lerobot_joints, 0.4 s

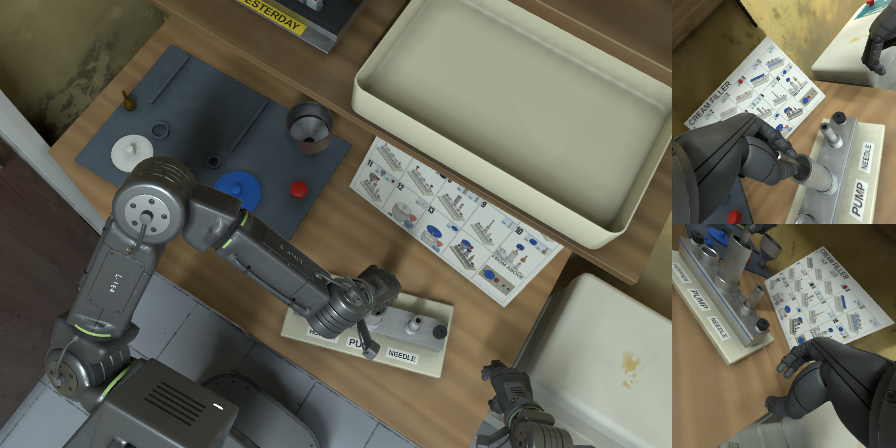R joints 120 87 -117 115 102 -56 -15, 453 -338 127, 0 0 -100, 77 64 0, 33, tips 13 17 104, 20 62 105, 5 62 105, -8 34 55, -18 32 50. L joints 135 6 -115 110 88 -55 95, 442 -88 200, -1 -4 -100, -98 21 0, 4, tips 12 -29 105, 20 -44 105, 5 -48 105, -8 -36 49, -18 -35 44. Torso joints 724. Base. Camera 182 -125 1251, 29 17 -94, 60 -79 5
{"right_j1.pos": 119.6, "right_j2.pos": 87.2, "right_j3.pos": -116.6, "right_j4.pos": 114.7, "right_j5.pos": 101.7, "right_j6.pos": -56.0, "right_j7.pos": -15.3, "right_grip.pos": 41, "right_thumb_x.pos": 13.0, "right_thumb_y.pos": 16.5, "right_thumb_z.pos": 104.2, "right_index_x.pos": 19.7, "right_index_y.pos": 61.6, "right_index_z.pos": 105.2, "right_middle_x.pos": 5.2, "right_middle_y.pos": 62.0, "right_middle_z.pos": 105.3, "right_ring_x.pos": -8.0, "right_ring_y.pos": 34.0, "right_ring_z.pos": 55.2, "right_little_x.pos": -17.6, "right_little_y.pos": 32.5, "right_little_z.pos": 49.7, "left_j1.pos": 135.3, "left_j2.pos": 6.1, "left_j3.pos": -115.2, "left_j4.pos": 110.5, "left_j5.pos": 87.9, "left_j6.pos": -55.3, "left_j7.pos": 95.1, "left_grip.pos": 5, "left_thumb_x.pos": 12.2, "left_thumb_y.pos": -29.3, "left_thumb_z.pos": 104.5, "left_index_x.pos": 19.9, "left_index_y.pos": -44.4, "left_index_z.pos": 105.4, "left_middle_x.pos": 4.9, "left_middle_y.pos": -47.8, "left_middle_z.pos": 105.3, "left_ring_x.pos": -8.2, "left_ring_y.pos": -35.6, "left_ring_z.pos": 48.5, "left_little_x.pos": -17.8, "left_little_y.pos": -35.0, "left_little_z.pos": 43.7, "t1.pos": 724.3, "forward.pos": 0.0, "left.pos": 0.0, "turn_left.pos": 0.0}

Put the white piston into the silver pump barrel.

{"right_j1.pos": 119.5, "right_j2.pos": 87.2, "right_j3.pos": -116.7, "right_j4.pos": 114.7, "right_j5.pos": 101.7, "right_j6.pos": -55.9, "right_j7.pos": -15.3, "right_grip.pos": 41, "right_thumb_x.pos": 13.7, "right_thumb_y.pos": 16.0, "right_thumb_z.pos": 104.1, "right_index_x.pos": 19.9, "right_index_y.pos": 61.9, "right_index_z.pos": 105.2, "right_middle_x.pos": 5.6, "right_middle_y.pos": 61.5, "right_middle_z.pos": 104.8, "right_ring_x.pos": -8.0, "right_ring_y.pos": 34.0, "right_ring_z.pos": 54.7, "right_little_x.pos": -17.4, "right_little_y.pos": 32.4, "right_little_z.pos": 49.7, "left_j1.pos": 135.2, "left_j2.pos": 6.0, "left_j3.pos": -115.5, "left_j4.pos": 110.7, "left_j5.pos": 87.5, "left_j6.pos": -55.0, "left_j7.pos": 95.6, "left_grip.pos": 0, "left_thumb_x.pos": 11.9, "left_thumb_y.pos": -35.0, "left_thumb_z.pos": 103.0, "left_index_x.pos": 19.3, "left_index_y.pos": -42.1, "left_index_z.pos": 104.6, "left_middle_x.pos": 4.8, "left_middle_y.pos": -43.4, "left_middle_z.pos": 103.4, "left_ring_x.pos": -8.2, "left_ring_y.pos": -35.7, "left_ring_z.pos": 48.5, "left_little_x.pos": -17.5, "left_little_y.pos": -35.1, "left_little_z.pos": 43.5, "t1.pos": 724.6, "forward.pos": 0.0, "left.pos": 0.0, "turn_left.pos": 0.0}
